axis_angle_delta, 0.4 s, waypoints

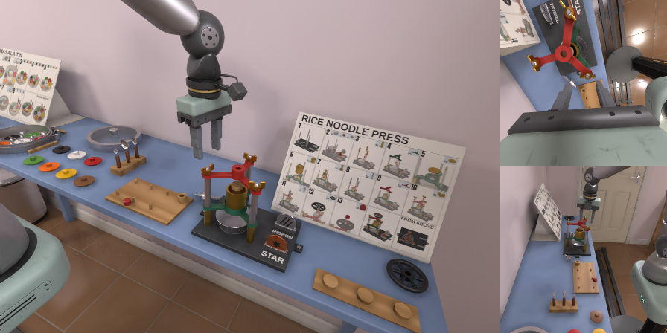R 382 -249 231, 2 -4 -100, -98 18 -3, 47. Base. Camera -41 -518 490, 80 31 -51, 41 -91 9

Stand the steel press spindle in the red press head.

position: 4.7 3.7 -5.8; rotation: -0.41 -0.11 0.91 28.2
